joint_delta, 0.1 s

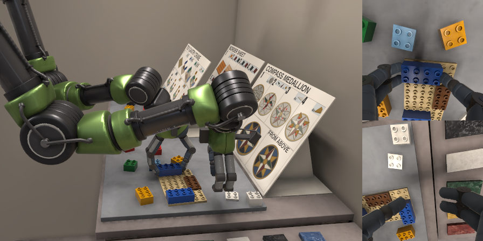R joints 9 22 88 43 -109 98, 587 -231 89, 0 0 -100, -4 -100 0, 48, tips 0 -33 129, 12 32 130, -12 32 131. L joints -37 11 96 -24 -75 -138, 507 -54 44, 0 -4 -100, 100 7 -1, 57, tips 0 35 144, 12 -39 146, -12 -39 146. Torso joints 646. Base. Camera 375 -915 495, 17 92 -34, 99 -17 3

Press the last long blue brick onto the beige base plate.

R500501497500501499501t500500500i500500500m500500500 L500494481496524512485t500467489i500530493m500531493 B500500500
